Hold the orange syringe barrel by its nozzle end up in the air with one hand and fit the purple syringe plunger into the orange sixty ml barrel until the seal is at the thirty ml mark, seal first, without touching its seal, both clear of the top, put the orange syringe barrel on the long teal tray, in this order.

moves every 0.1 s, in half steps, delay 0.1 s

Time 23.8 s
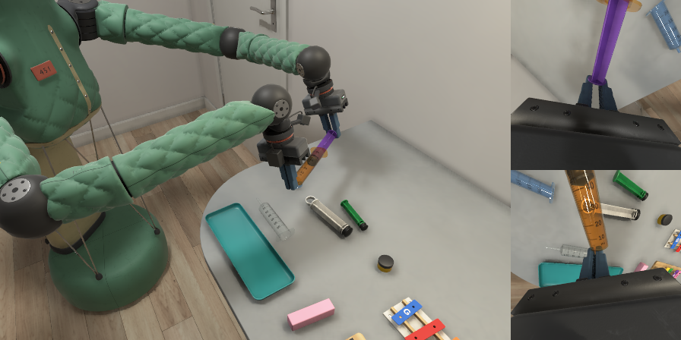C540 R517652414520597485581475447003e391613368 L550652464529594482420534549013e474623584

L481496479
R509492529505494495500
hold
hold
hold
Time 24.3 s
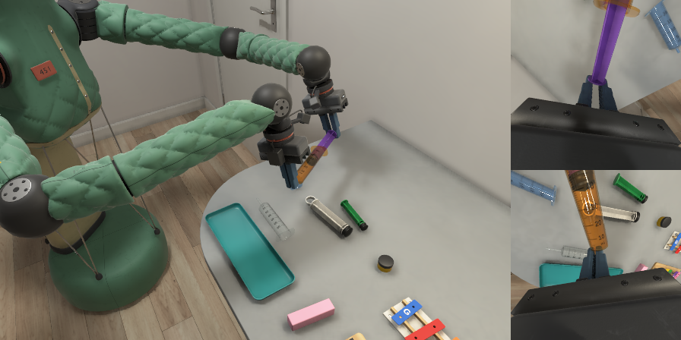C540 R517652415521597486581475448003e391613368 L550652464529594481420534549013e474623584

L483496479
hold
L481496477
L480496474
L476496471
L475496469
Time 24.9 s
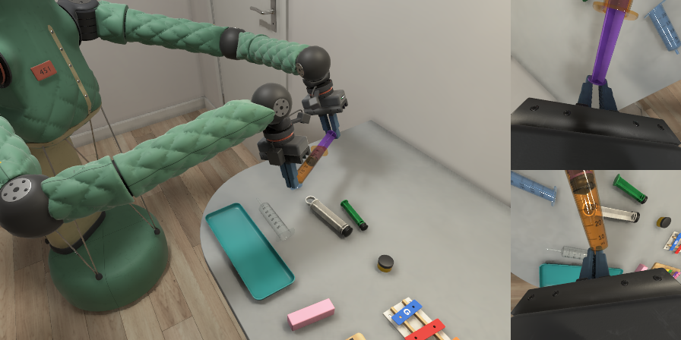C540 R517652414521597486581475448003e391613368 L550652463529594481420534549013e474623583

L475496467
L474496466
L474496464
L472496464
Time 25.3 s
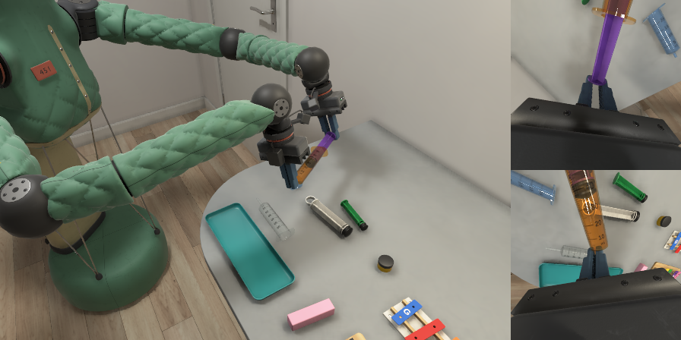C540 R517652414521597486581475448003e391613368 L549652462529594482420534549013e474623582

L472494464
R509494531 L470494463
hold
L477496469
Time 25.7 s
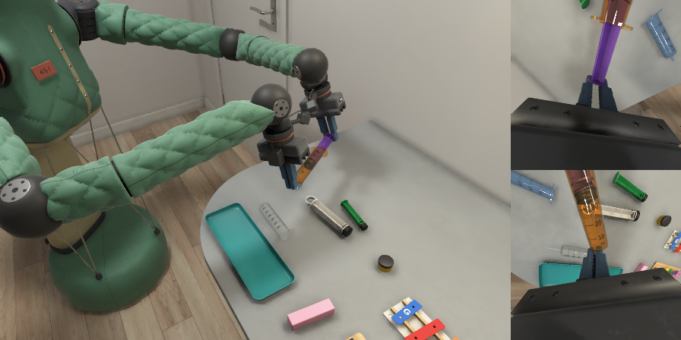C540 R517652414521597486581475448003e391613368 L548652460529594482420534549013e474623581

L482496475
L483496479
hold
hold
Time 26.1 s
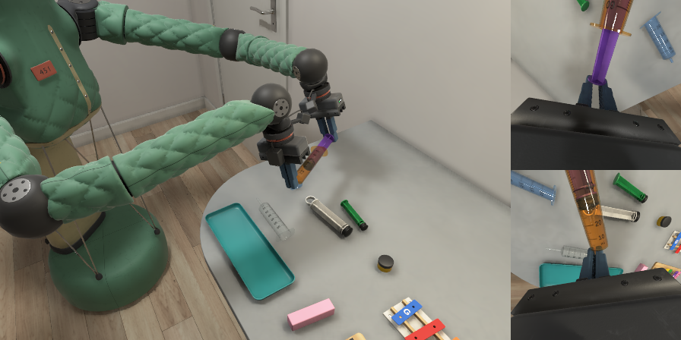C540 R517652415521597486581475448003e391613368 L548652460529594482420534549013e474623581

hold
L490496491498504501500
R506494524502496499500 L497496503
R505494520500496500500 L508496518500502500500
R503496513 L515492531
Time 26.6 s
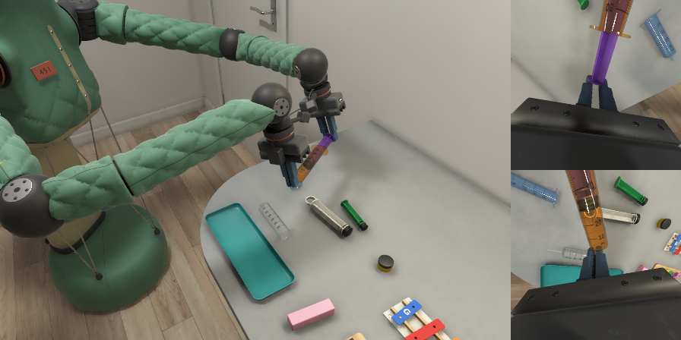C540 R518652416521597486582475448003e392613369 L548652461529594481420534550013e474623582

R496500493500490502500 L509470537500500500500e503486513
R488504474499484504500 L499448543
R480506458499476506500 L490438562499500496500
R477510446499468506500 L485444581500498492500
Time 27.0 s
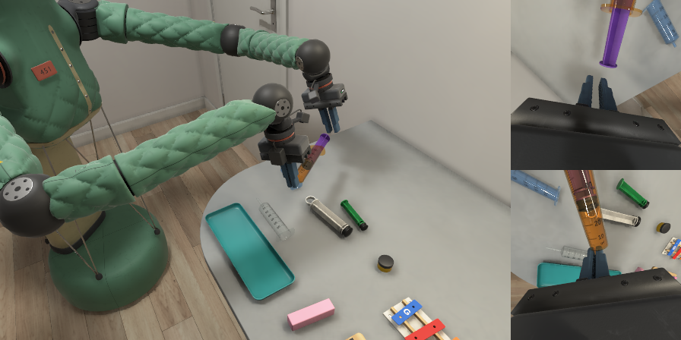C540 R517652414520597488586476456003e390613367 L550645469529594482421535550013e474619591

R475512438500464508500 L483456599501498490500
R476512440500464508500 L483466597498498491500
R477514438500466508500 L489476582498498493500
R476514442500466508500 L492482554499500496500
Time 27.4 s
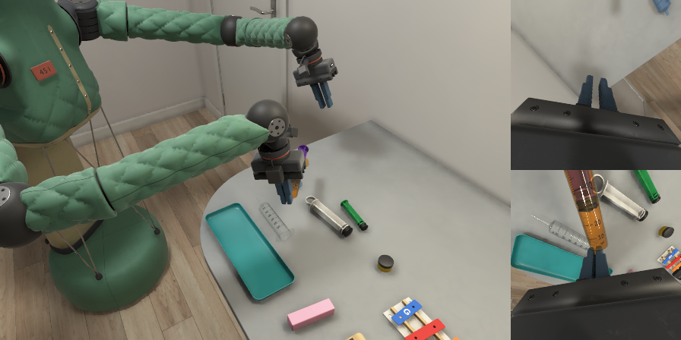C540 R512656401517598492596481480003e382613361 L546637488536591481423541548013e472619610

R477514438500466508500 L495490528
R475514438500464508500 L498494510500500498500
R475516438500464508500
R474518440498464508500
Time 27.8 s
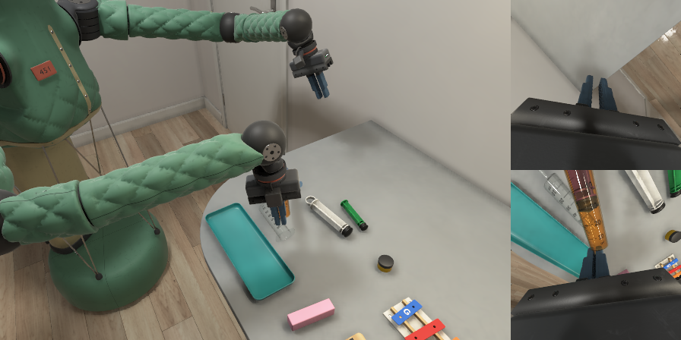C540 R507659388513599496599487505003e376612356 L546635493538591481423542549013e471619613

R474520440498466508500
R474522442500466508500 L497498503
R474528440500464508500
R476534440500466506500
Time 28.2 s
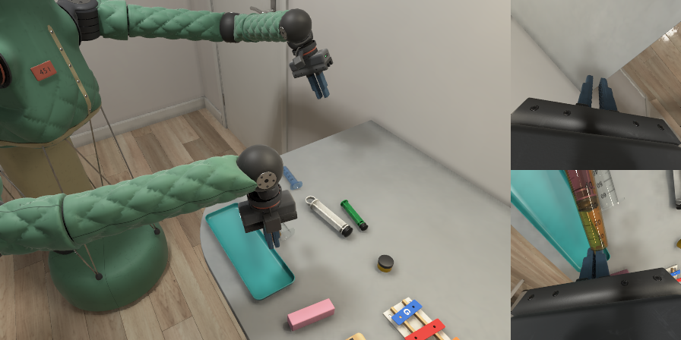C540 R502665375508600498595493530003e371613353 L546636494538591481423542549013e471619614

R480532456499472506500
R485526469499482504500
R491514485500490502500
R495502495
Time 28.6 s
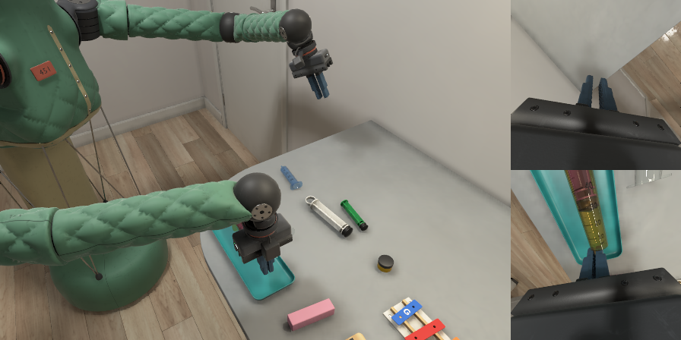C540 R499672366505600499588496547003e369614352 L546636493538591481423542549013e471619614

hold
hold
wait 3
R501496504 L499498504
hold
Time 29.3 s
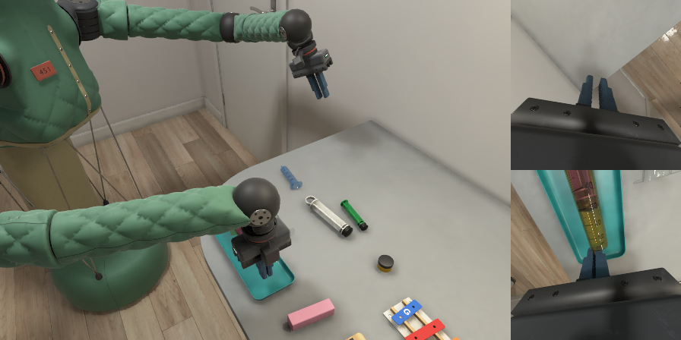C540 R499672366505600499588496547003e369614352 L546636493538591481423542549013e471619614

hold
L500496502
hold
R498506501
R494524499502502500500
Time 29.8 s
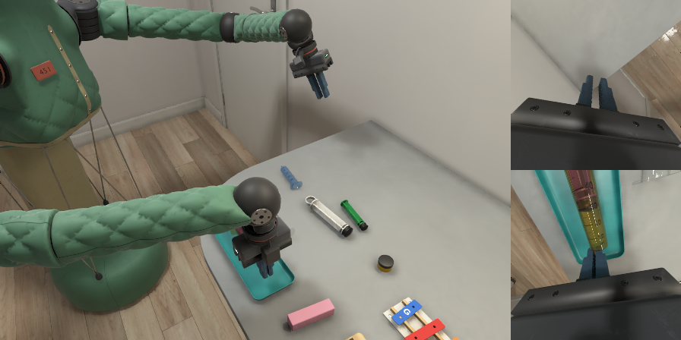C540 R499672366505600499588496547003e369615352 L546636494538591481423542549013e471619614

R492530498504502501500
R494520499
R496508501502500500516
hold
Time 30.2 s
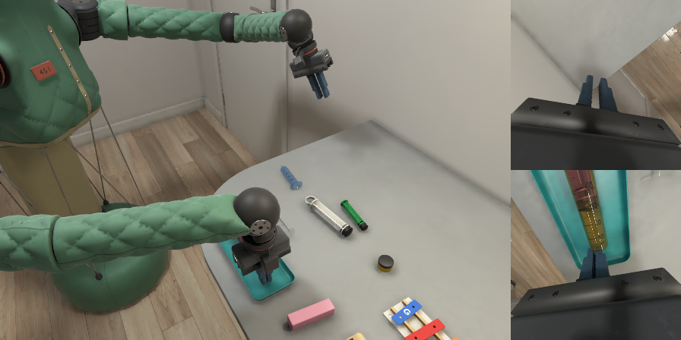C540 R498677366504600501589496546003e369617352 L546636494538591481423542549013e471619614

hold
hold
hold
hold
R501472496499500498500
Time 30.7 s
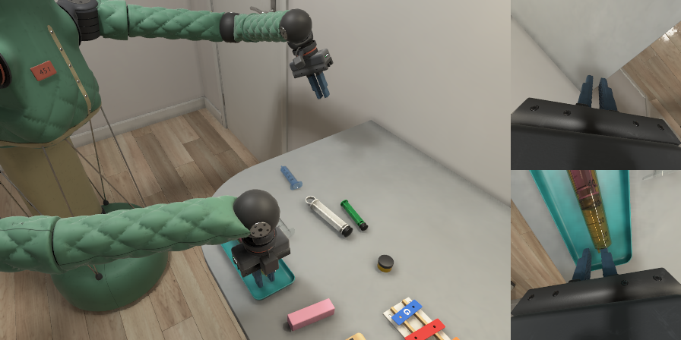C540 R498678366504600501589496546019e369617352 L546636494538591481423542549013e471619614

R505444489496502493500
R509414480488502482500
R513400474482500473500
R515392473481500468500
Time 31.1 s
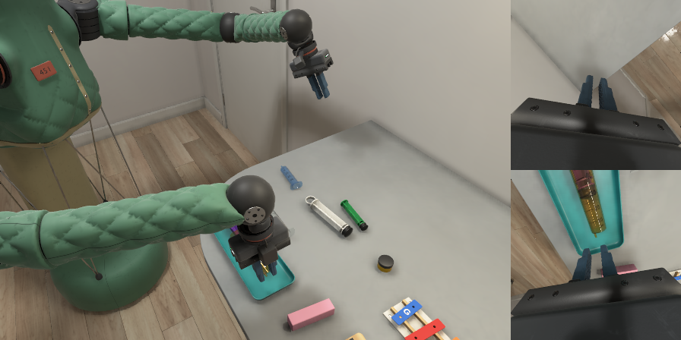C540 R500663361515599493588489546019e365611349 L546636494538591481423542549013e471619614

R515396473481502468500
R514416479484502475500
R510444486488500482500
R505468495
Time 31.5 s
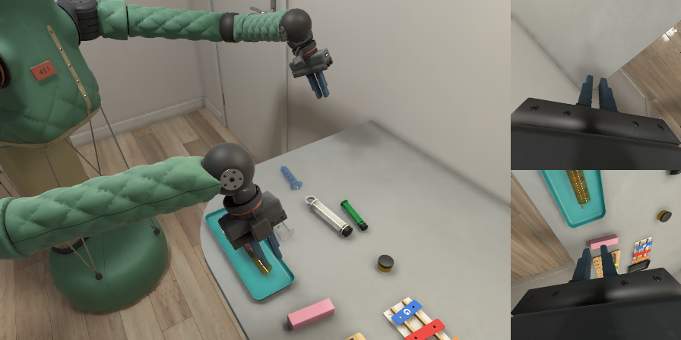C540 R503646357533593482586479547019e360606346 L546636494538591481423542549013e471619614

hold
R498496501
hold
hold
